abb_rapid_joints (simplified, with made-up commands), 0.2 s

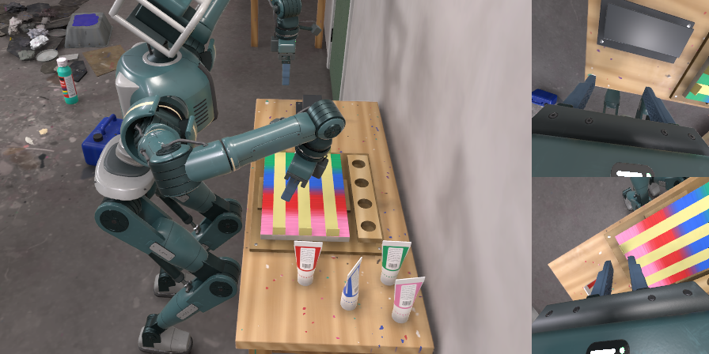R joints 145 62 -130 90 -56 115 -139, 369 -392 173, -30 8 -95, 27 96 -1, 26. L joints 144 41 -119 116 -51 84 63, 356 160 151, 1 0 -100, 1 -100 0, 80. Torso joints 258. Base. Camera 345 -1282 957, -2 77 -64, 100 4 1
T_ROB_R: MoveAbsJ [145.0,62.2,-129.7,89.7,-55.7,115.5,-139.5], v10, fine, tool0;
T_ROB_R: g_MoveTo 26.2;
T_ROB_L: MoveAbsJ [144.4,40.8,-118.9,115.7,-50.7,83.8,62.9], v10, fine, tool0;
T_ROB_L: g_MoveTo 80.3;
Set_torso [257.9];
Set_base [0.0,0.0,0.0];

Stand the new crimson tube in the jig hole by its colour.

T_ROB_R: MoveAbsJ [145.0,62.4,-129.7,89.8,-55.8,115.4,-139.5], v10, fine, tool0;
T_ROB_L: MoveAbsJ [144.4,40.6,-118.9,115.7,-50.7,83.8,63.0], v10, fine, tool0;
Set_base [-0.4,-1.3,0.1];
